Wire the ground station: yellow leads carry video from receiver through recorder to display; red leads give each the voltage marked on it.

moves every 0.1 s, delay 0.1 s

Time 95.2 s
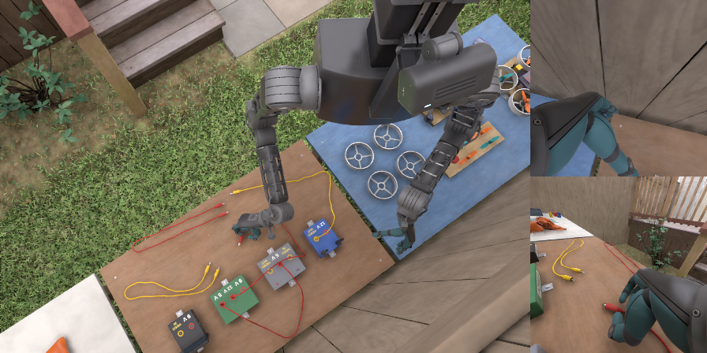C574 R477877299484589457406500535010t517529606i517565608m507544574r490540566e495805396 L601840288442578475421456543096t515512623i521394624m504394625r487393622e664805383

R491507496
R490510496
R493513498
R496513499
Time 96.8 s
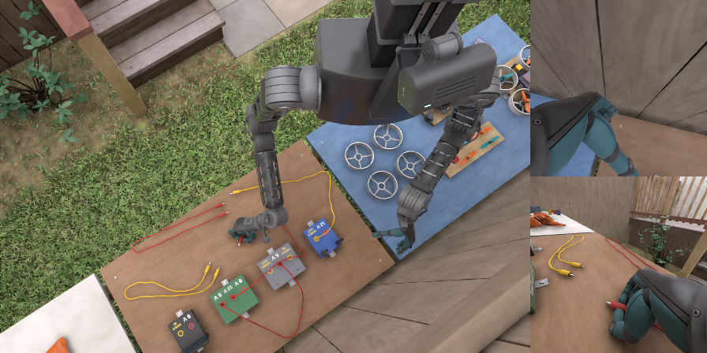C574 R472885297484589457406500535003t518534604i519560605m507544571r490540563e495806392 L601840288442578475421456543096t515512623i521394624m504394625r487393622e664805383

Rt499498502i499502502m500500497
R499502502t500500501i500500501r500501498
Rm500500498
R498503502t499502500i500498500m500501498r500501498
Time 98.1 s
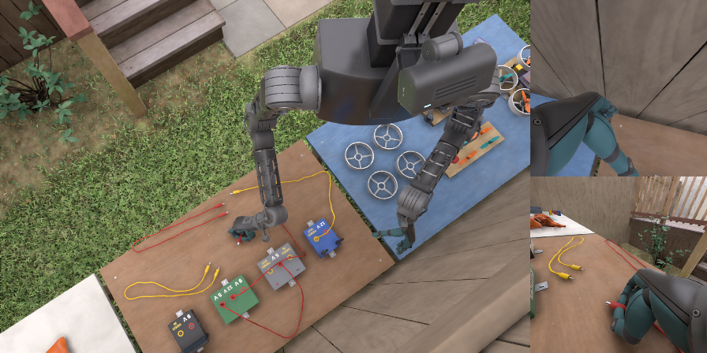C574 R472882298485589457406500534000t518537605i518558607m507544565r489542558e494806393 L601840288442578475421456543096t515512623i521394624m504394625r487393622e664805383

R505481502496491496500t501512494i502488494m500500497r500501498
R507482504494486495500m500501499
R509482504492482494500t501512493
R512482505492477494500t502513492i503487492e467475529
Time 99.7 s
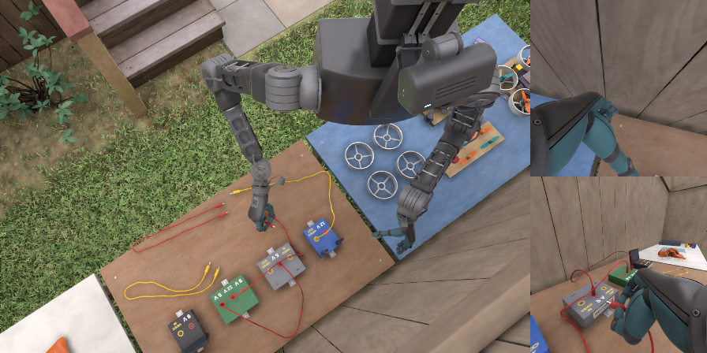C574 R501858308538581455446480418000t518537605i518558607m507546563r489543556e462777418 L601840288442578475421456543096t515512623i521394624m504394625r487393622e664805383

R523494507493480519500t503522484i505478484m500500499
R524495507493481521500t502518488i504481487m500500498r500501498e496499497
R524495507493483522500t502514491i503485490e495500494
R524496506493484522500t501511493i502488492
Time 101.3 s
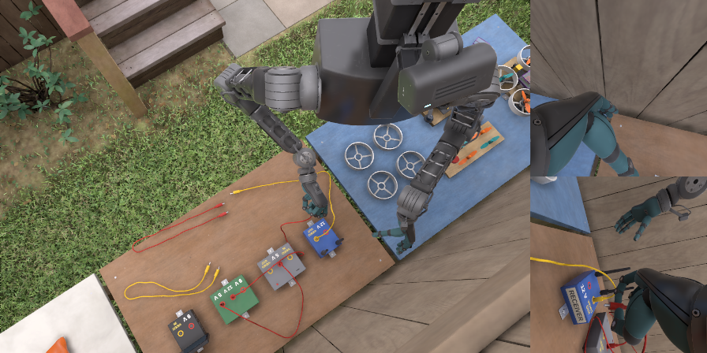C574 R539854314467566432575475439000t517537606i525557606m507546562r489543555e472788415 L601840288442578475421456543096t515512623i521394624m504394625r487393622e664805383

R522506491494489526500
R521508487496491521500
R519509484497494514500t503513493i501489494
R515509482498497507500
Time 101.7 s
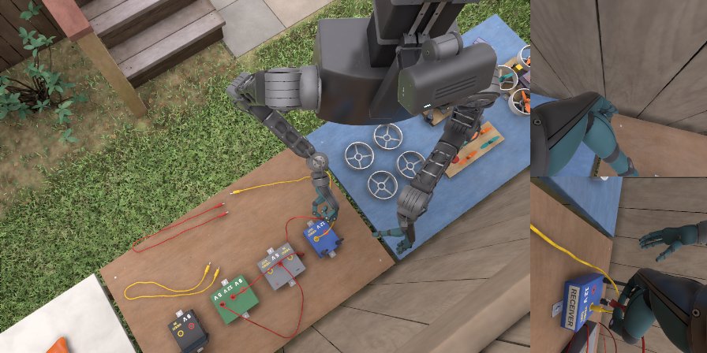C574 R548856309458548423588499452000t521537605i519558607m507546562r489543555e481795411 L601840288442578475421456543096t515512623i521394624m504394625r487393622e664805383

R511509483
R507507486t498513493i498487492
R505504491501500500500
R503502494
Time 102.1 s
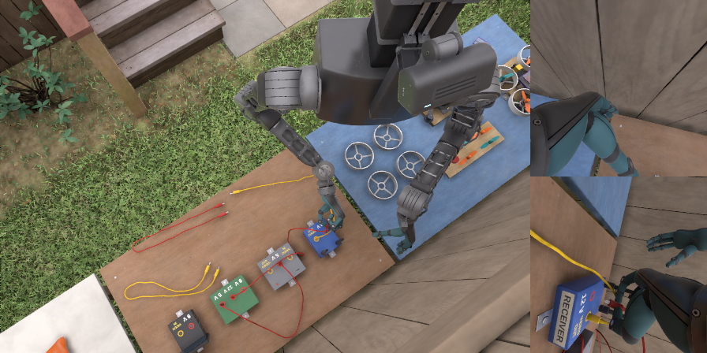C574 R552860302457545422588502453000t519537606i526557607m507546562r489543555e488800406 L601840288442578475421456543096t515512623i521394624m504394625r487393622e664805383

R501502497i494491495
R500501498
R500501499
Rt504514493i498488493
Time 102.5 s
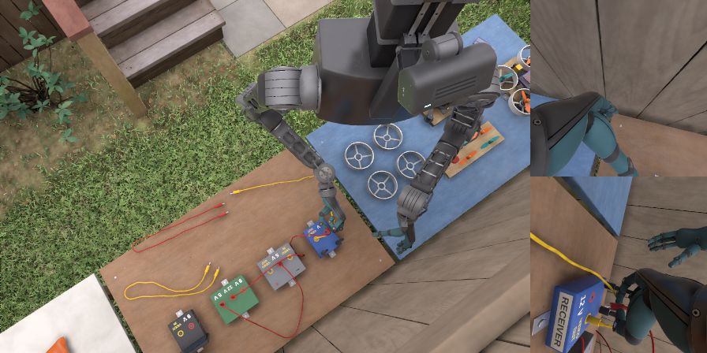C574 R553860301457546422588502453000t515537606i522557608m507546562r489543555e489801405 L601840288442578475421456543096t515512623i521394624m504394625r487393622e664805383

hold
hold
hold
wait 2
R500501499497500499500
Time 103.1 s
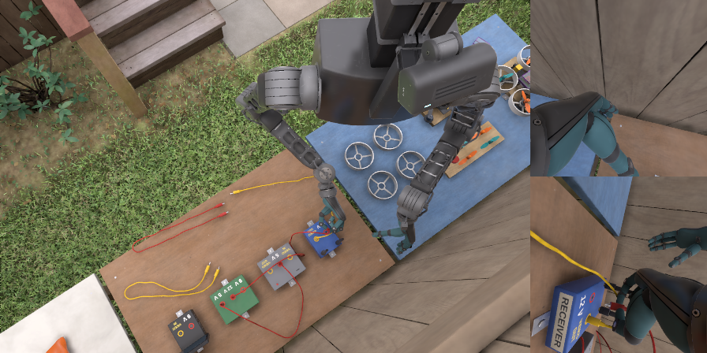C574 R553860301457546422588502453000t515537606i521557608m507546562r489543555e489801405 L601840288442578475421456543096t515512623i521394624m504394625r487393622e664805383

R500503499495500497500
R500504499494501496500
R499505499493501495500
R500505499492500494500
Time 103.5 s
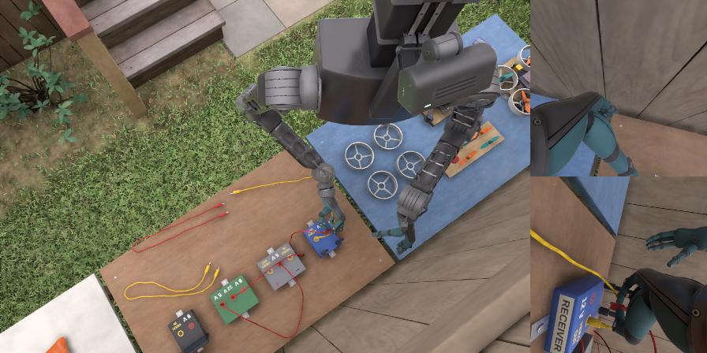C574 R553861300458543420588496453000t515537606i521557608m507546562r489543555e488801403 L601840288442578475421456543096t515512623i521394624m504394625r487393622e664805383

R499505498491500494500
R500505498491501494500
R500505498492501494500
R500504499493501494500t504514492i500487492
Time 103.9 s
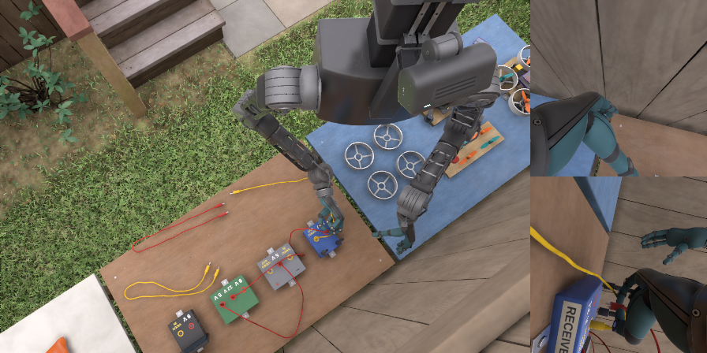C574 R552863300461536415587483453000t515537606i521557608m507546562r489543555e486803398 L601840288442578475421456543096t515512623i521394624m504394625r487393622e664805383

R499504499494501495500
R500503499496500497500
hold
hold
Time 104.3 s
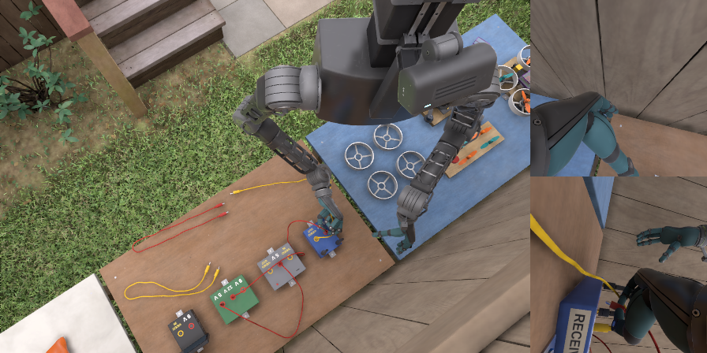C574 R552865299463531412585473454000t517537606i518557608m507546562r489543555e486804393 L601840288442578475421456543096t515512623i521394624m504394625r487393622e664805383

hold
hold
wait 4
R500501500500500502500
R500501500500500504500
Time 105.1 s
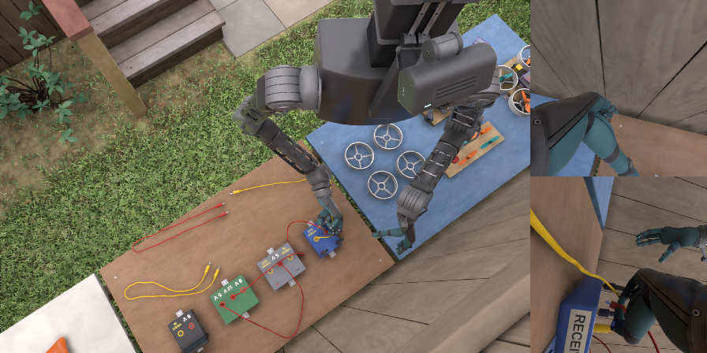C574 R552865299463531412585473454000t518537606i518557608m507546562r489543555e486804393 L601840288442578475421456543096t515512623i521394624m504394625r487393622e664805383

R500501501501500505500
R500501501501500506500
R500502500501499506500
R500502500501499507500
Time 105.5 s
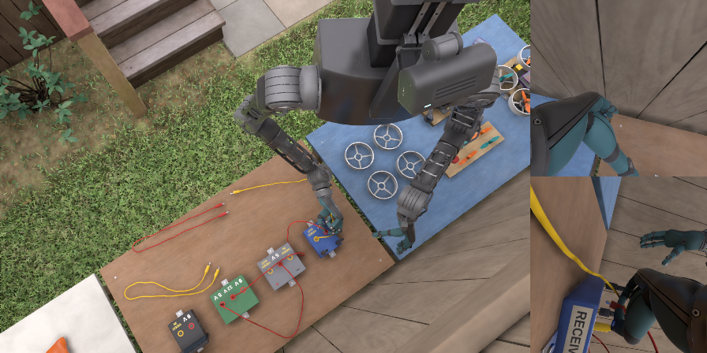C574 R552865299461529413587479454000t518537606i518557608m507546562r489543555e487804394 L601840288442578475421456543096t515512623i521394624m504394625r487393622e664805383

R500501500501499506500
R500501501501500505500
R500501500501500504500
hold
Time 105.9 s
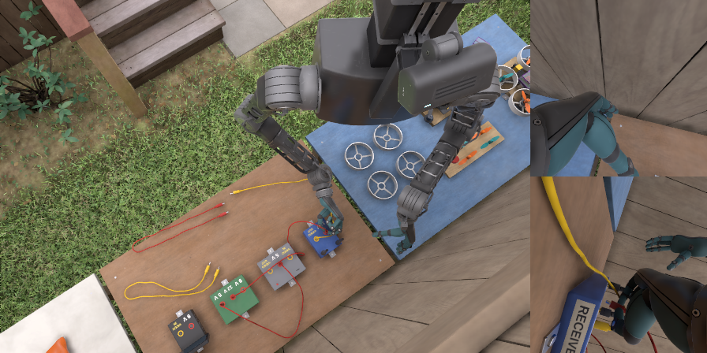C574 R552866299459526413589488455000t518537606i518557608m507546562r489543555e488804395 L601840288442578475421456543096t515512623i521394624m504394625r487393622e664805383

R500500500500500501500
hold
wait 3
R501500500
R501501500500500501500
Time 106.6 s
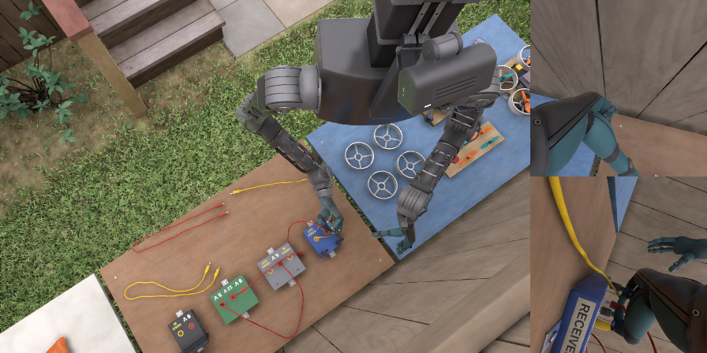C574 R552866299459526413589490455000t518537606i518557608m507546562r489543555e488804395 L601840288442578475421456543096t515512623i521394624m504394625r487393622e664805383

hold
R500502500
R500503500
R500504500
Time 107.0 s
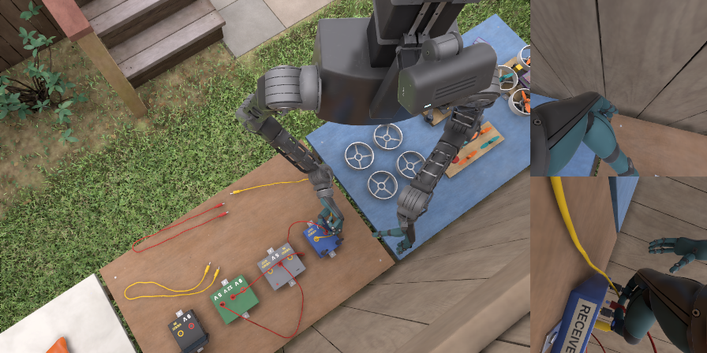C574 R552866299459526413589491455000t518537606i518557608m507546562r489543555e488804395 L601840288442578475421456543096t515512623i521394624m504394625r487393622e664805383

R500504500
hold
Rt502516491i503485491
R500502501t503519488i504483488
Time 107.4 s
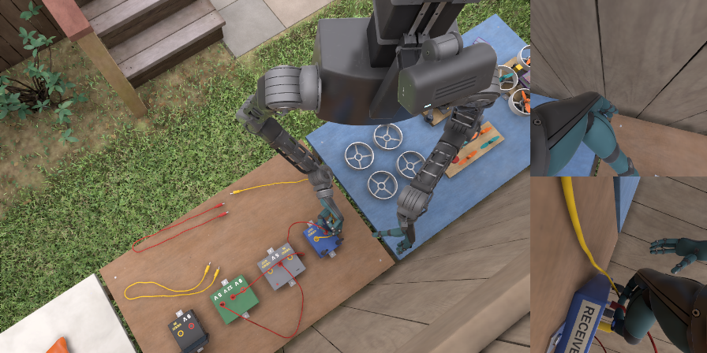C574 R553867299459525413589491455000t517537606i518557608m507546562r489543555e489804395 L601840288442578475421456543096t515512623i521394624m504394625r487393622e664805383

Rt503521486i504480486
Rt504524483i505478483
Rt505526481i506476481
Rt505528478i506474478
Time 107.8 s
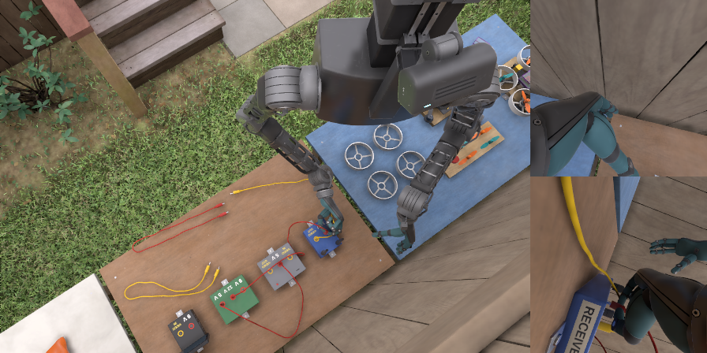C574 R553867299459525413589491455000t517537606i519558608m507546562r489543555e489804395 L601840288442578475421456543096t515512623i521394624m504394625r487393622e664805383

hold
hold
hold
R501503501
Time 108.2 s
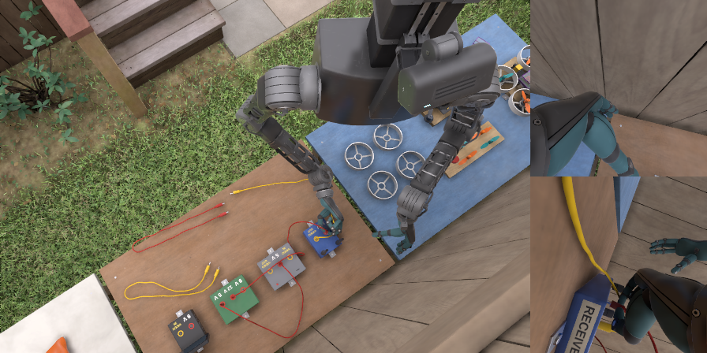C574 R552867299459525413589491455000t517538606i518558608m507546562r489543555e489804395 L601840288442578475421456543096t515512623i521394624m504394625r487393622e664805383

hold
R502503502
hold
hold
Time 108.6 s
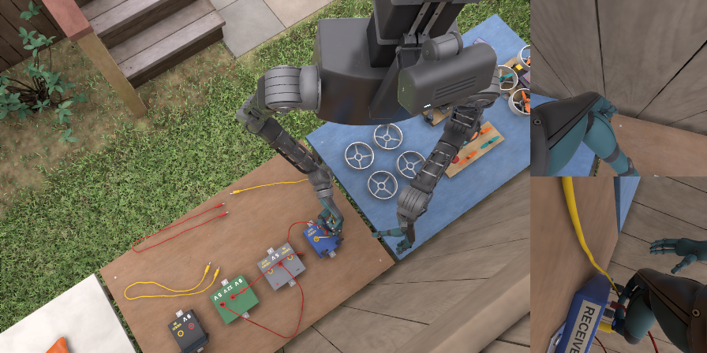C574 R553867299459525413589491455000t517538606i518558608m507546562r489543555e489804395 L600840288442578475422456543096t515512623i521394624m504394625r487393622e664805383

hold
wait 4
R501502502
R501500502
R501498501
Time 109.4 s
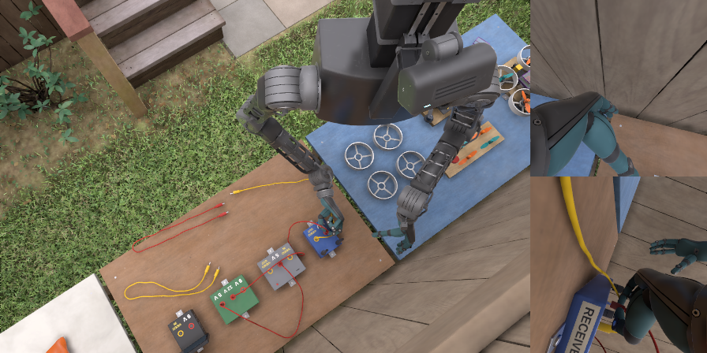C574 R553867300459525413589491455000t517538606i518558608m507546562r489543555e489804395 L601840288442578475422456543096t515512623i521394624m504394625r487393622e664805383

R500496500
R499495500t505525482i506475482
R499496500t504521486i505479485m500500499r500501499
R500498500t503518489i504482488m500500498r500501498
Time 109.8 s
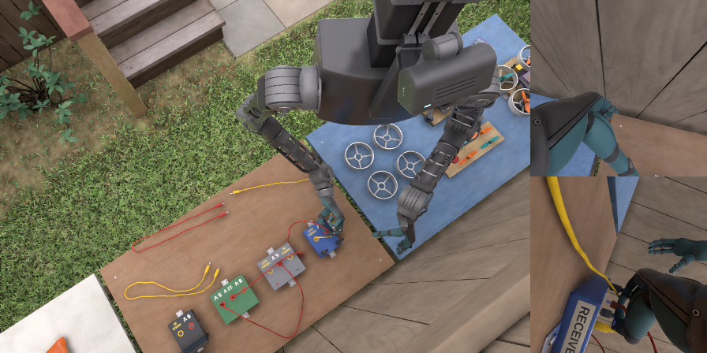C574 R553866300459526413589491455000t517538606i518558609m507546562r489543555e489804396 L601840288442578475421456543096t515512623i521394624m504394625r487393622e664805383

Rt502515492i503485491m500500499r500501499
R500499500m500500501
hold
R500500500t502515491r500500501
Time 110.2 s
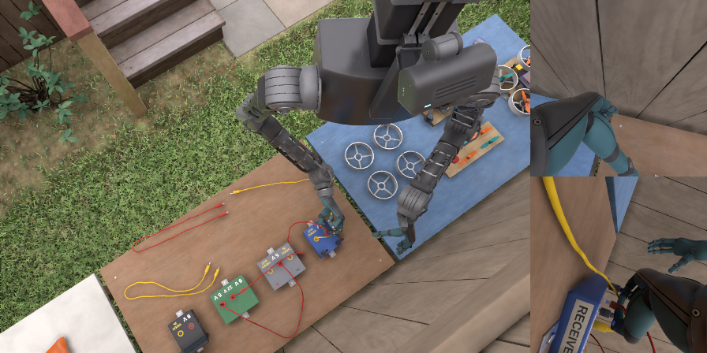C574 R553865300459526413589491455000t518538607i519558609m507546561r490544554e488804396 L601840288442578475421456543096t515512623i521394624m504394625r487393622e664805383

hold
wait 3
R500500500500500501500
R500500500500500502500
R500501501500500503500
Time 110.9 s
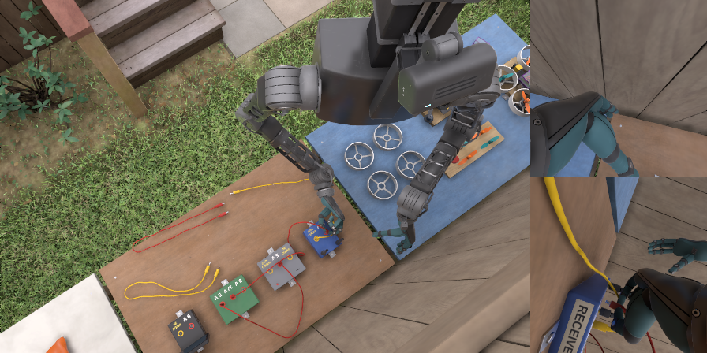C574 R553865300458525413589491455000t518538607i519558609m507546562r490544555e488804396 L601840288442578475421456543096t515512623i521394624m504394625r487393622e664805383

R500501501500500503500
R500501501500500503500
R500500500500500503500
R500500500
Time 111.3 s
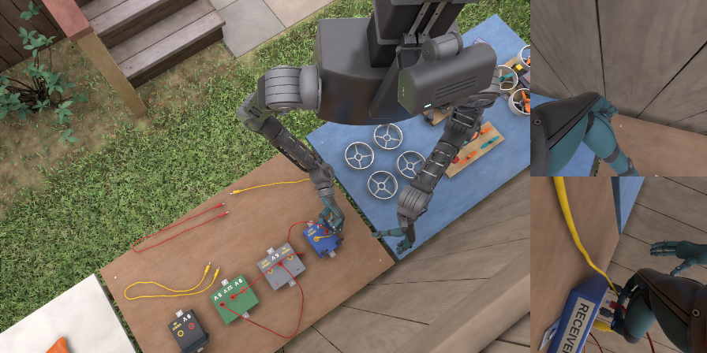C574 R553866300457523413589495455000t518538607i519558609m507546562r490544555e489804396 L601840288442578475421456543096t515512623i521394624m504394625r487393622e664805383

R500500500500500501500
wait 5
R500501501
hold
R500502501
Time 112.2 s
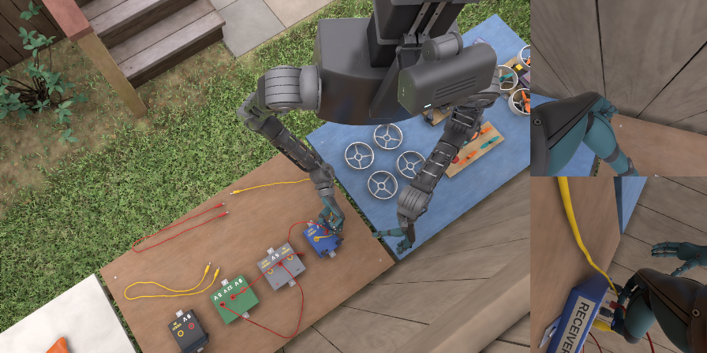C574 R553866300457523413589497455000t518538607i519558609m507546562r490544555e489804397 L601840288442578475421456543096t515512623i521394624m504394625r487393622e664805383

R500503500
R500504500
R500504500
R500503500
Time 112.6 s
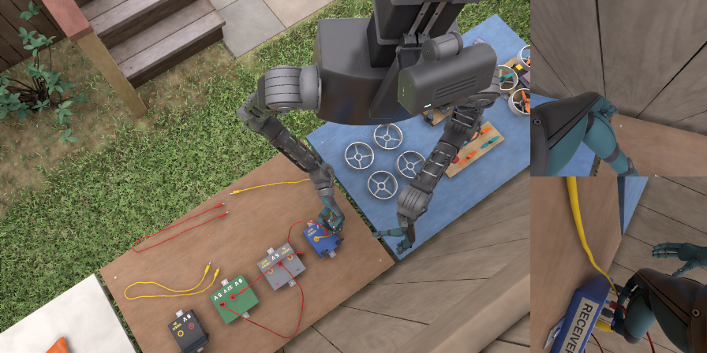C574 R553867300457523413589497455000t518538607i519558609m507546562r490544555e490804396 L601840288442578475421456543096t515512623i521394624m504394625r487393622e664805383

R500503500
R500502500500500501500t503518488i503482488
Rt504521486i504480486
R500501500500500500500t504523484i504478484
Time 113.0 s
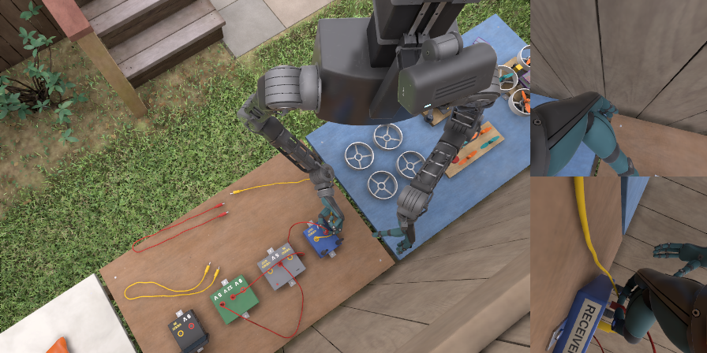C574 R553868300457522412589497455000t517538607i519558609m507546562r490544555e490804396 L601840288442578475421456543096t515512623i521394624m504394625r487393622e664805383

R500501500t505525481i506476481
Rt505528478i506474478
Rt506529477i507473477
hold
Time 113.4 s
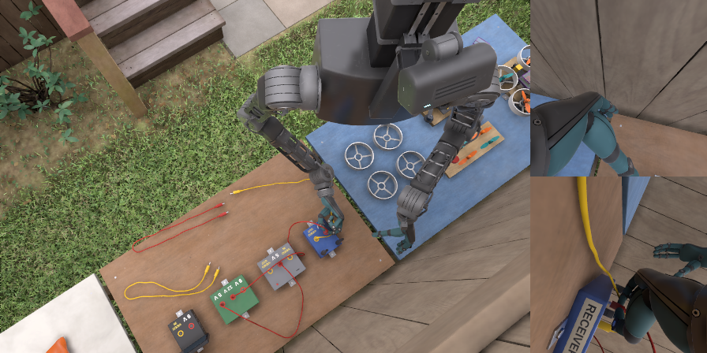C574 R553868300457522412589497455000t517538607i518558609m507546562r490544555e490804396 L601840288442578475421456543096t515512623i521394624m504394625r487393622e664805383

hold
R501501500
R501502501
R500504502
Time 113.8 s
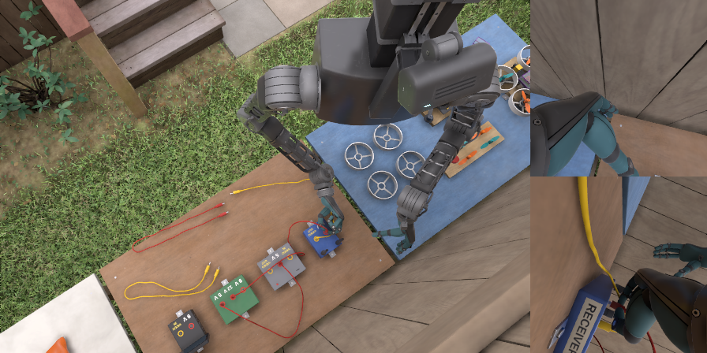C574 R553868301457522412589497455000t517538607i518558609m507546562r490544555e490804396 L600840288442578475422456543096t515512623i521394624m504394625r487393622e664805383

R500506503
R500508503
R499509504
R499509505
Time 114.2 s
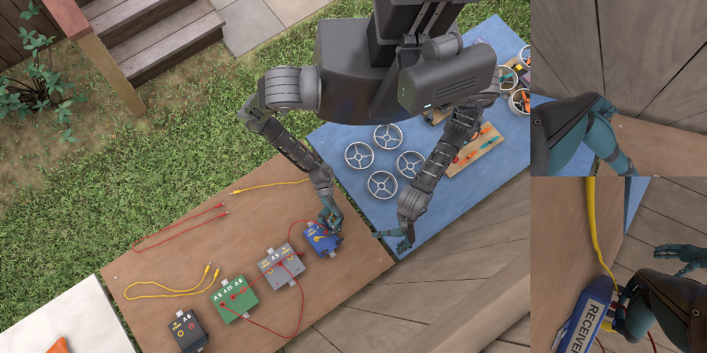C574 R553869301457522412589497455000t516539606i518558609m507546562r490544555e490804395 L601840288442578475421456543096t515512623i521394624m504394625r487393622e664805383

R498510505
R498510505
hold
R498507506
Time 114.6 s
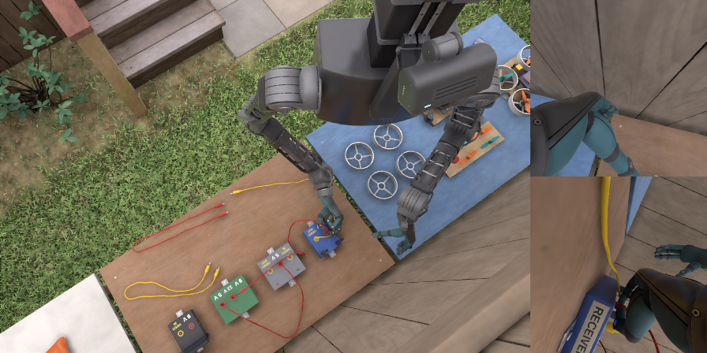C574 R552870301457522412589496455000t516540606i518560609m507546562r490544555e490805395 L601840288442578475421456543096t515512623i521394624m504394625r487393622e664805383

R499508506
hold
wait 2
R499505504502500500500
R499503502503499500500
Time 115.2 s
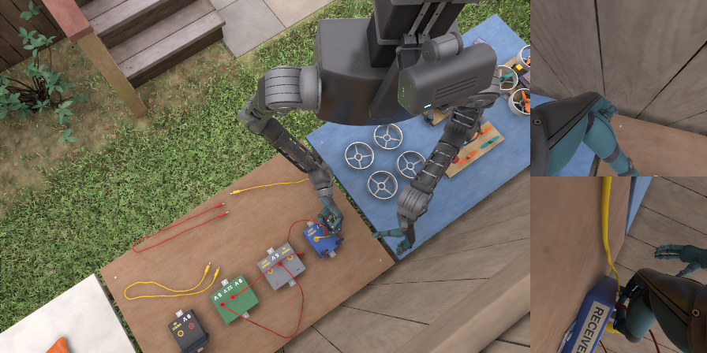C574 R552870301457522412589496455000t515540606i518560609m507546562r490544555e490805395 L601840288442578475421456543096t515512623i521394624m504394625r487393622e664805383

R500501501506499498500
R500499500509500497500
R500499500510500496500e499496512
R500499500509499496500
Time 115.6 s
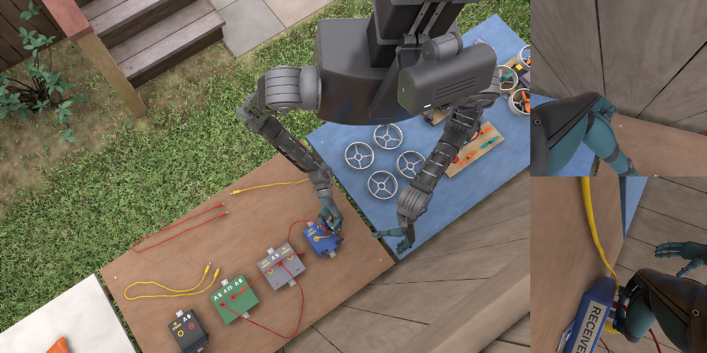C574 R552870301458530414589497455000t516540607i518560609m507546562r490544555e489804397 L601840288442578475422456543096t515512623i521394624m504394625r487393622e664805383

R500499501506499497500t505524481i506473480
R500499501504500498500t504520485i505476484
Ri505477484
Rt505523482i506475481
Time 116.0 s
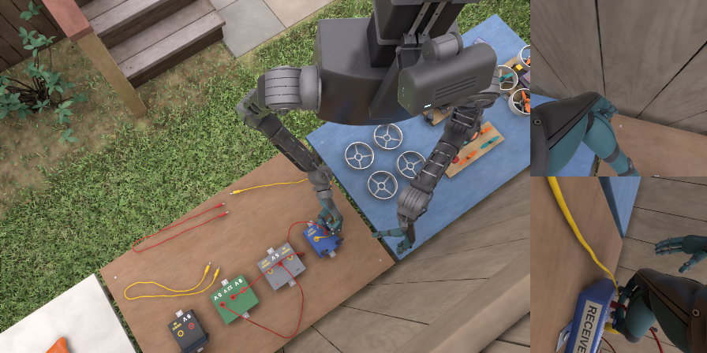C574 R552870301460540417589497455000t517540607i518559609m507546562r490544555e489803400 L601839288442578475421456543096t515512623i521394624m504394625r487393622e664805383

Rt505525479i506473478
Rt506527477i507471476
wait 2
Rt505524480i506473479m500499502r500499501
Rt503513490i504484489m500499505r500498504
Rt501497498i500499497m500497508r501496507
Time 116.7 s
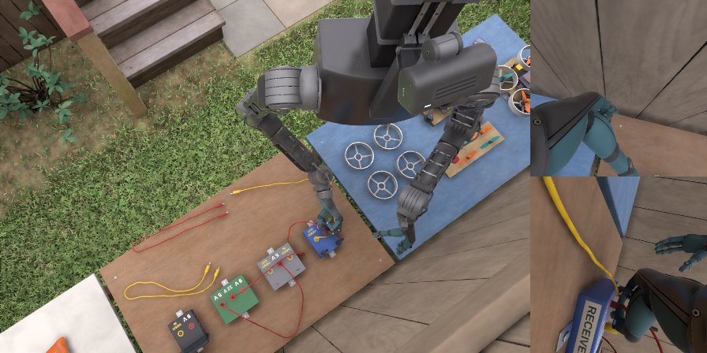C574 R552870301460540418589497455000t517540607i518559609m507545562r490544555e489803400 L601839288442578475421456543096t515512623i521394624m504394625r487393622e664805383

Rt501490501i500505499m499500506r500499506
R500500501t500489501i499506499m499500506r500499506
Rt500491501i499506500m500500505r500500505
Rt500497500
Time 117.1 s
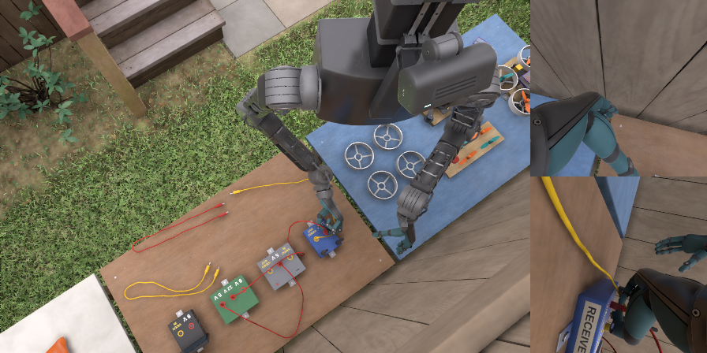C574 R552870301460540418589497455007t518531607i518563608m506544570r490541563e489803400 L601840288442578475421456543096t515512623i521394624m504394625r487393622e664805383

Rt500501499i500503500m500500502
Ri500499500
hold
R500500501
R500500504
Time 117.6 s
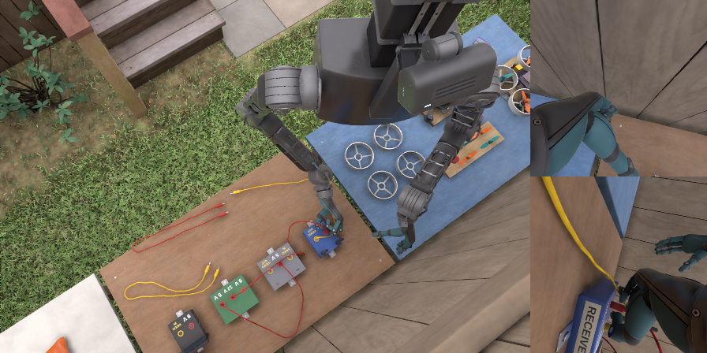C574 R552870301460540418589497455010t517529606i517565608m506543574r490540566e489803400 L601840288442578475421456543096t515512623i521394624m504394625r487393622e664805383

R501499509
R501498514
R499496522
R495493530500500501500
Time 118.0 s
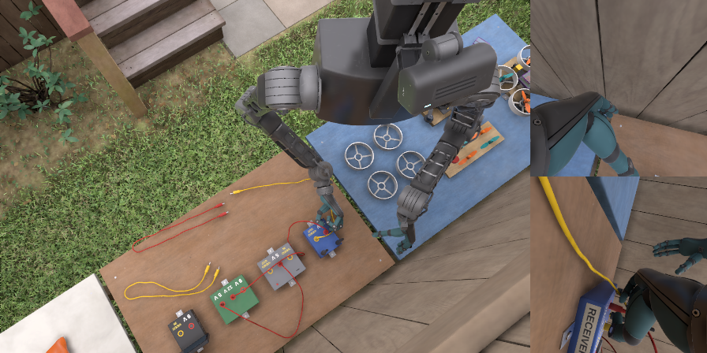C574 R553869305460540418589497455010t517529606i517565608m506543574r490540566e488802402 L601840288442578475421456543096t515512623i521394624m504394625r487393622e664805383

R489490530503500506500
R480489523507500515500
R473490515510500522500
R470492510512498524500
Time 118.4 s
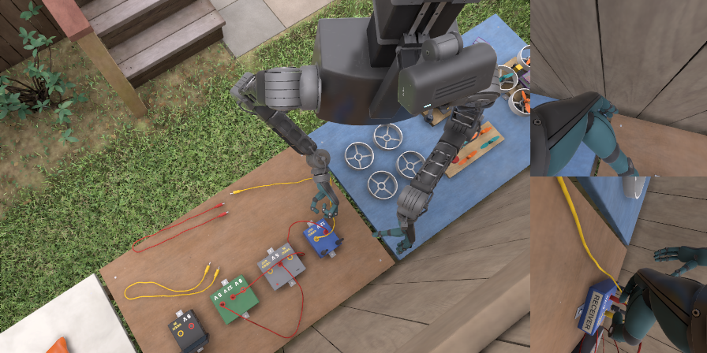C574 R546865317455540420589513456010t517529606i517565608m506543574r490540566e485796411 L601840288442578475422456543096t515512623i521394624m504394625r487393622e665805383

R469493507513497524500
R469493505514496524500
R469494505515495524500
R469496506516494523500
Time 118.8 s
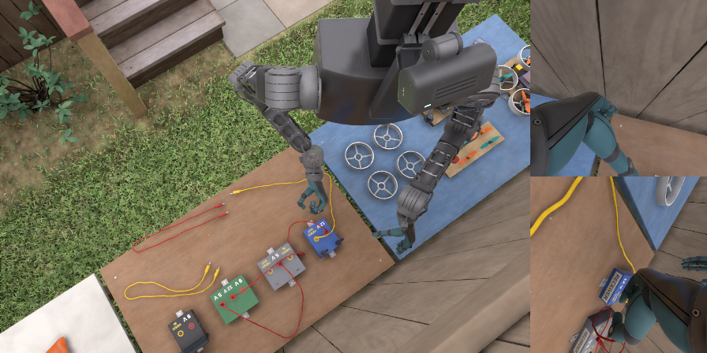C574 R533862320445537425580550466010t517529606i517565608m506543574r490540566e483791419 L601840288442578475422456543096t515512623i521394624m504394625r487393622e665805383

R469497506517493522500
R469496506517492521500
R469496507518491520500
R469497507519491519500
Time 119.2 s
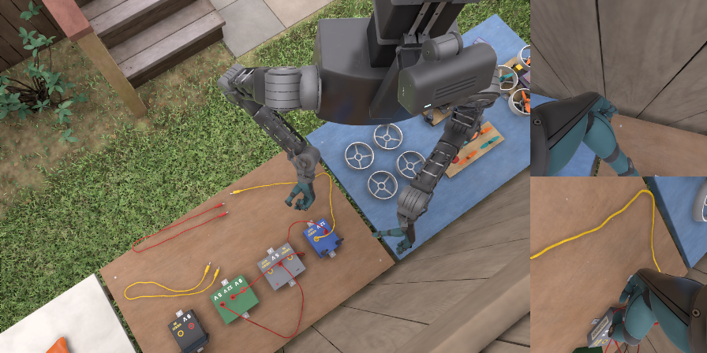C574 R519860323441537428562578490010t517529606i517565608m506543574r490540566e475789415 L601840288442578475422456543096t515512623i521394624m504394625r487393622e665805383

R469498507519490518500
R470498507520489517500
R470499508521489516500
R471499508521489515500
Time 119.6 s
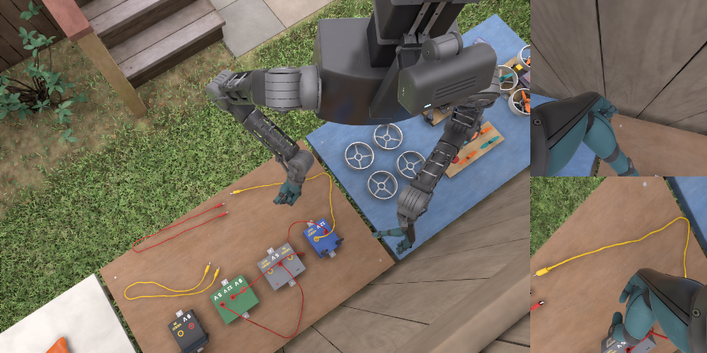C574 R506859326442543431539589522010t517529606i517565608m506543574r490540566e466787408 L601840288442578475422456543096t515512623i521394624m504394625r487393622e665805383

R472500509522489513500
R472500509523488512500
R473501509523488511500
R474502509524488510500
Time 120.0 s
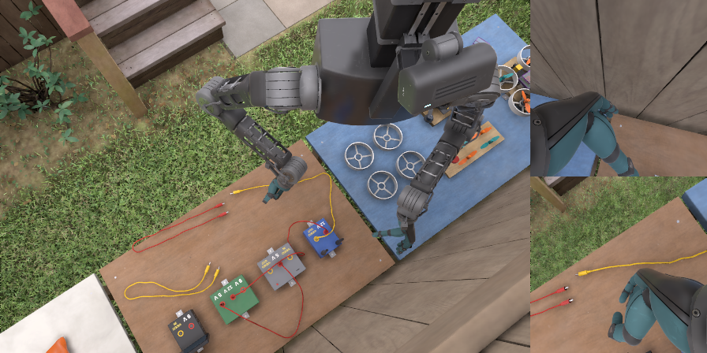C574 R494860330445554436516582556010t517529606i517565608m506543574r490540566e458784401 L601840288442578475421456543096t515512623i521394624m504394625r487393622e665805383

R476503509525488508500
R477503509526488506500
R477504509526489505500
R479506509526489504500e498501486
